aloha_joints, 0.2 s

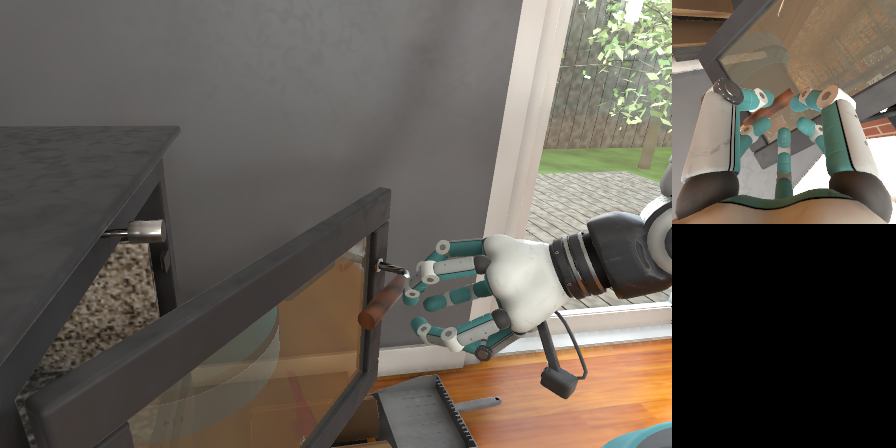R joints -93 40 126 46 -47 -9, 161 569 625, 49 69 -54, 35 41 84, 39, tips 0 -33 144, 24 -8 143, 15 20 143, -15 20 143, -24 -8 143. Torso joints 432. Camera -239 749 901, 91 -17 -38, -17 -98 3
[-1.623, 0.702, 2.192, 0.798, -0.819, -0.163, 0.25, 0.000, -0.033, 0.144, 0.024, -0.008, 0.143, 0.015, 0.020, 0.143, -0.015, 0.020, 0.143, -0.024, -0.008, 0.143, 0.432]

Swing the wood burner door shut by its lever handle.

[-1.642, 0.733, 2.209, 0.847, -0.931, -0.156, 0.35, 0.000, -0.036, 0.147, 0.034, -0.011, 0.147, 0.021, 0.029, 0.147, -0.021, 0.029, 0.146, -0.034, -0.011, 0.147, 0.433]
